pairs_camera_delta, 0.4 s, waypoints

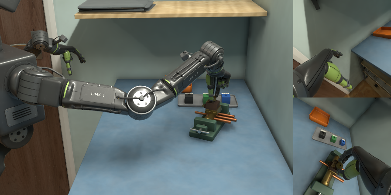R 250 -9 1313, 2 91 40, 45 -37 81, 24, tips 14 25 124, 24 64 126, 7 65 126, -10 43 56, -22 42 51. L -328 -145 1631, 37 82 44, -35 56 -75, 96, tips 15 12 123, 24 -105 124, 6 -106 125, -10 -40 67, -21 -39 59. Base. Camera 653, -3 -92 -40

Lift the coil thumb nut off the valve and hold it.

R: position x=+0 y=+3 z=+3 rotation rx=+1.2 ry=+41.6 rz=+18.4 grip=+6 thumb thumb_x=+1 thumb_y=-1 thumb_z=+0 index index_x=-1 index_y=+6 index_z=+0 middle middle_x=+0 middle_y=+4 middle_z=+0 ring ring_x=+0 ring_y=-2 ring_z=+6 little little_x=+1 little_y=-3 little_z=+7 | L: position x=+0 y=+0 z=+0 thumb thumb_x=+0 thumb_y=+0 thumb_z=+0 index index_x=+0 index_y=+0 index_z=+0 middle middle_x=+0 middle_y=+0 middle_z=+0 ring ring_x=+0 ring_y=+0 ring_z=+0 little little_x=+0 little_y=+0 little_z=+0 | base forward=+0 left=+0 turn_left=+0.0
